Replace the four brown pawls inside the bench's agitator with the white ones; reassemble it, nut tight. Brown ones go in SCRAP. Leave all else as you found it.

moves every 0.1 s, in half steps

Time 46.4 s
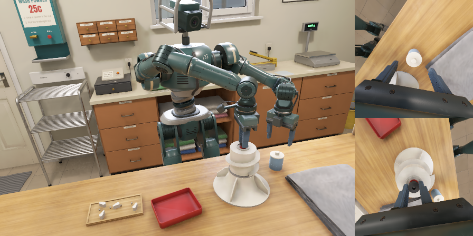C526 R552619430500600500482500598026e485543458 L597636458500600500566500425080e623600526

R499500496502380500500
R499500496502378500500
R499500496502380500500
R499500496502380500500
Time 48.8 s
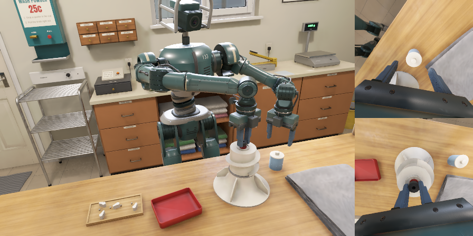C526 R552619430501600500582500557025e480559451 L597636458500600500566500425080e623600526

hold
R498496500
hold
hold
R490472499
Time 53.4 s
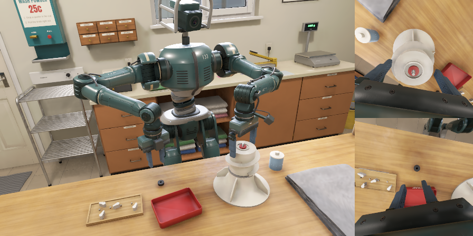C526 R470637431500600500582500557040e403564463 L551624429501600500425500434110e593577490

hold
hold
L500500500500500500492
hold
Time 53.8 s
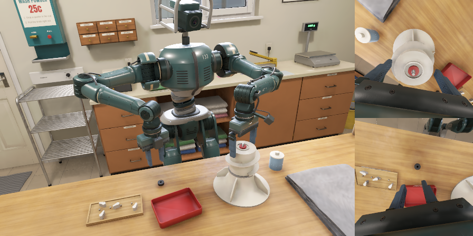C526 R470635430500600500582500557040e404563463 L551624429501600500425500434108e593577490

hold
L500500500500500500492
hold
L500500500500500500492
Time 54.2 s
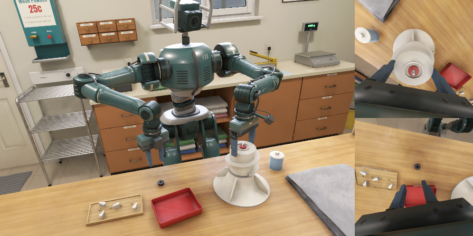C526 R470635430500600500582500557040e404564463 L551624429501600500425500434094e593577490

hold
hold
hold
L500500500500500500492
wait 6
L500482500
L500464500
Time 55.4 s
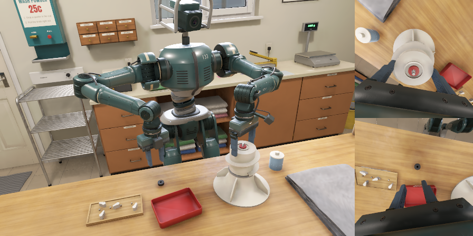C526 R470635430500600500582500557040e404564463 L551623429501600500425501434093e593577490

L500442500
L500428502
L500420500
L500426500
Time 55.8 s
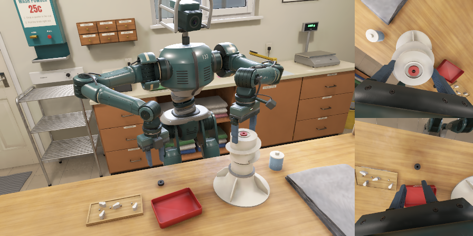C526 R470635430500600500582500557040e404564463 L551608429501600500425500434093e592570489

L500444500e494464497
L500462500e498466500
L500482500e500480502
Le498492498
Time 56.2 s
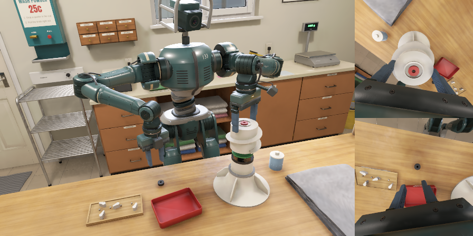C526 R470635430500600500582500557040e404563463 L551599429501600500425500434093e591563489

hold
hold
R524488499500520500500e516484488 L500482500
R552474499500540500500 L502466500e498472502
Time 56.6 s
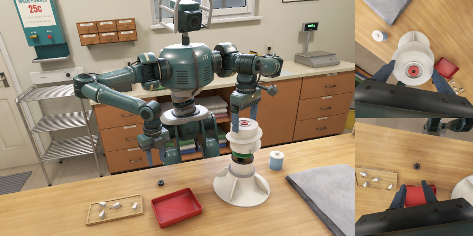C526 R471634430500600500585500552040e405562462 L551598429501600500425501434093e591563489

R574462498498556500500 L508452501e501458506
R587456498498566500500 L519450504e508458511
R591454500498570500500 L538464509e522466515
R593454499500572500500 L562482514e544478526
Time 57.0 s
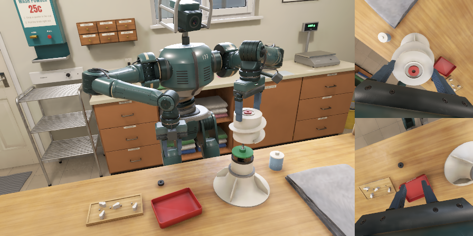C526 R489625430500600500600500508040e419557454 L555589430501600500425500434093e593554491

R595456499500572500500 L585492519e559494532
R595460499498572500500 L600498521e564502538
R597464499498572500500 L606502524e564508542
R597470499498572500500 L608500526e561506544
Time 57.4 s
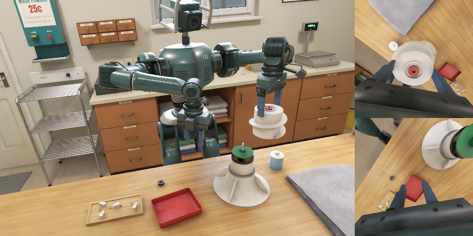C526 R510617430499600500590501455040e438552449 L575589434501600500425500434093e607554499

R599474499498572500500 L610500525e554506543
R601480498498572498500 L606500524e546504540
R601484498498572498500 L592500520e535502534
R601488498498572500500 L575500516e526500527
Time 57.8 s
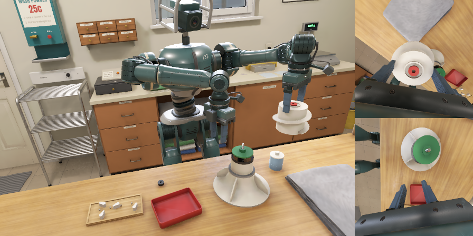C526 R529612430500600500559500419040e459549448 L596589439500600500425500434093e617555509

R597492499498568500500 L554500511
R589500500498562498500 L535498507
R561518500498544498500 L517498504
R532532500500524498500
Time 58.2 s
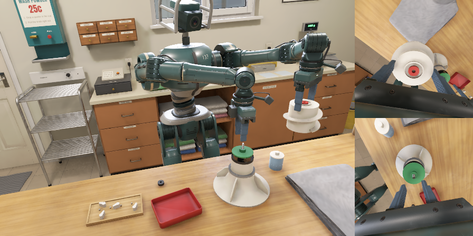C526 R550612430499600500512500401040e478551452 L607589441501600500425500434093e620556512

R512526498
hold
R498502500498500500500
R498500500
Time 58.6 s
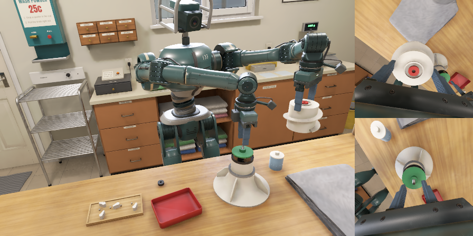C526 R552616430500600500508500400040e480553452 L607589441501600500425500434093e620556512

L500500500
R500504500
R500526500
R500546498
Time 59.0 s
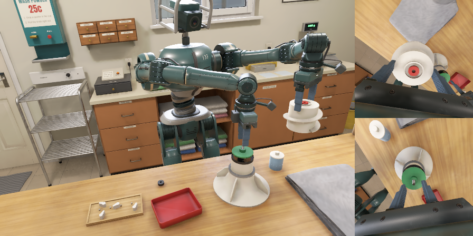C526 R552618430500600500508500400040e480554452 L607589441501600500425500434093e620556512

R500548498
R500534500
R500518500
hold
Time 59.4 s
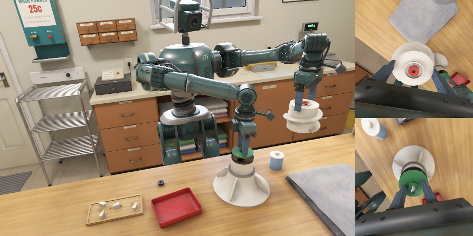C526 R552625430500600500508500400040e481558451 L607589441501600500425500434093e620556512

R500500500
R500500500500500500495
hold
hold
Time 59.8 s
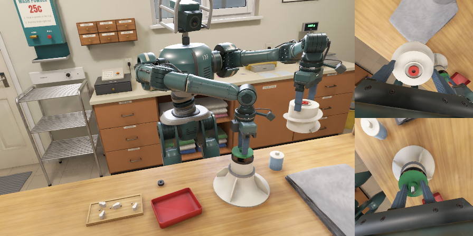C526 R552626430500600500508500400035e481558451 L607589441501600500425500434093e620556512

R500500502500500500495
hold
R500498500500500500495
hold
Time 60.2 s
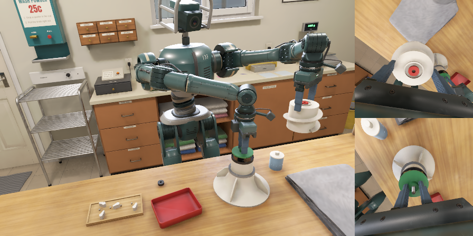C526 R552626430500600500508500400025e481558451 L607589441501600500425500434093e620556512

R500500500500500500495
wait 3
R500500500500500500495
hold
hold
R500468500
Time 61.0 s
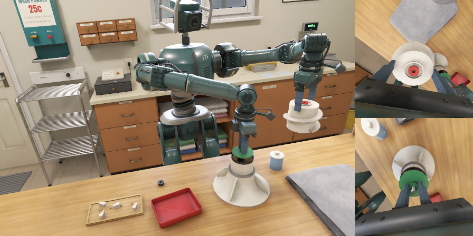C526 R552625430500600500508500400023e481558451 L607589441501600500425500434093e620556512

R498438500
R486422504
R471430510
R442460516
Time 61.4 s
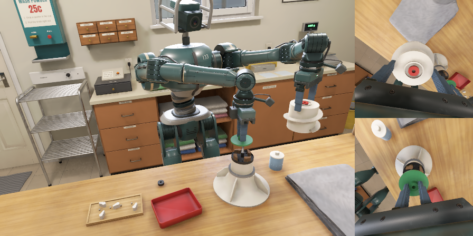C526 R549611431500600499508499400023e476550451 L607589441501600500425500434093e620556512

R416490523
R401506528
R399514530e400484493
R403524531
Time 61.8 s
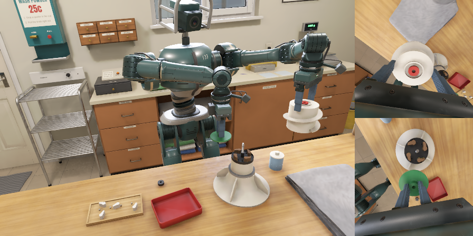C526 R529611436500600499508499400023e455546449 L607589441501600500425500434093e620556512

R407536529
R417556525
R430574522
R450588515
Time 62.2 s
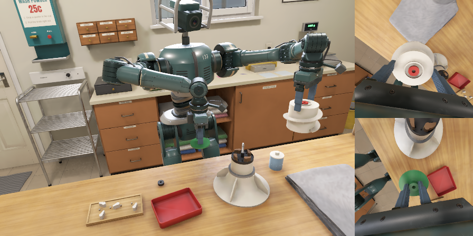C526 R511623442500600500508500400023e438549449 L607589441501600500425500434093e620556512

R465596511
R473600508
R478600505e503540494
R484594504e507540493
